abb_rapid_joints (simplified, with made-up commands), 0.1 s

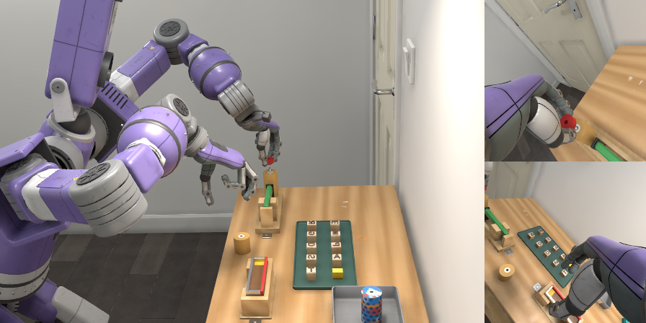R joints 142 47 -87 133 -103 80 -109, 439 -68 203, 0 0 -100, 95 32 0, 60, tips 15 9 125, 24 84 125, 6 84 125, -10 40 66. L joints -15 132 44 118 77 -88 124, 503 289 132, 0 0 -100, -47 -88 0, 19, tips 15 -29 124, 24 -63 125, 6 -63 126, -10 -43 56. Torso joints 327. Base. Camera 614 -1277 796, -11 91 -39, 99 8 -8
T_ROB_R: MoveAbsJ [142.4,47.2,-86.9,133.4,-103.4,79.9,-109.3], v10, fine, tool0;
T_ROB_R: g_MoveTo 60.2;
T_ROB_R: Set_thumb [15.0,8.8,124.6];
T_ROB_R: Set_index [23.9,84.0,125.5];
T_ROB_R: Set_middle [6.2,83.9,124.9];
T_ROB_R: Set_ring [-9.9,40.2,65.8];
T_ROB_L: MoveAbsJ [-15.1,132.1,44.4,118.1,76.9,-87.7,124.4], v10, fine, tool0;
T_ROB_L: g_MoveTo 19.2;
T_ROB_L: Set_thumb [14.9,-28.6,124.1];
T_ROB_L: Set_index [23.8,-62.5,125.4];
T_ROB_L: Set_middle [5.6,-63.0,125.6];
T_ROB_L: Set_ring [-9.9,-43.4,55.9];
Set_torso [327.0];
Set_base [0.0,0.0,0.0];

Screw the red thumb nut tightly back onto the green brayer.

T_ROB_R: MoveAbsJ [142.4,47.1,-86.9,133.3,-103.4,80.0,-109.3], v10, fine, tool0;
T_ROB_R: g_MoveTo 59.8;
T_ROB_R: Set_thumb [15.0,9.5,124.6];
T_ROB_R: Set_index [23.9,84.2,125.5];
T_ROB_R: Set_middle [6.3,84.0,124.9];
T_ROB_R: Set_ring [-9.9,40.2,65.9];
T_ROB_L: MoveAbsJ [-15.6,132.6,44.2,117.4,77.1,-87.6,123.9], v30, fine, tool0;
T_ROB_L: g_MoveTo 4.7;
T_ROB_L: Set_thumb [16.8,-45.2,119.2];
T_ROB_L: Set_index [22.4,-54.3,123.0];
T_ROB_L: Set_middle [6.1,-55.2,122.5];
T_ROB_L: Set_ring [-9.9,-43.5,55.9];
Set_base [-0.2,-0.1,0.0];
